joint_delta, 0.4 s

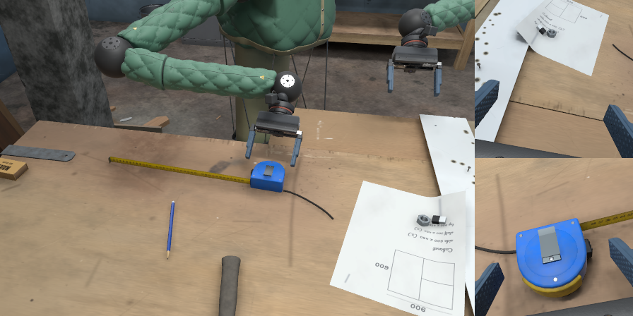R joints 30 77 -45 130 17 -95 -82, 635 -550 57, 52 -63 -57, -77 -64 1, 110. L joints 85 30 -89 119 -142 54 60, 735 -143 177, 60 -58 -56, -70 -72 0, 110. Torso joints 572. Camera 1306 -1093 732, -66 43 -62, 56 83 -1

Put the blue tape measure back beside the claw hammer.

R483490487471475529509500 L500500500500500500500501
